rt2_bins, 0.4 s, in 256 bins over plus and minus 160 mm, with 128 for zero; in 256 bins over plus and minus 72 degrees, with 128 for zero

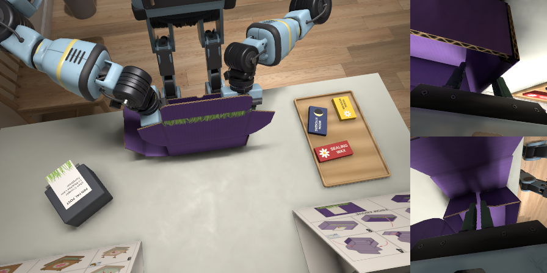R 429 -120 70, -3 18 -98, -100 0 3, 10. L 452 111 35, 54 -3 -84, 2 100 -2, 52. Base. Camera 820 -48 784, -42 5 -91, 16 99 -2

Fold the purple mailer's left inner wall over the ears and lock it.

0 128 128 128 128 128 128 231 129 129 129 128 125 128 254 128 128 128
